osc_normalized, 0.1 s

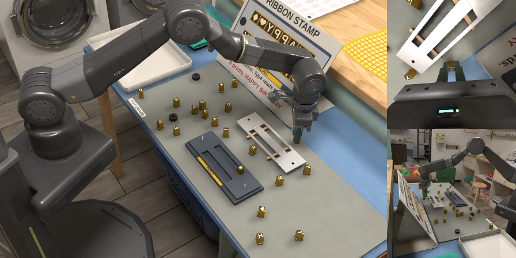R 492 -562 42, 0 0 -100, 87 49 0, 15. Base. Camera -471 -849 1072, 57 39 -72, 56 -83 -1

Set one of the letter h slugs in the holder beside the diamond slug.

[-0.011, 0.006, 0.087, 0.003, 0.003, -0.014, 1.00, 0.000, 0.000, 0.000]
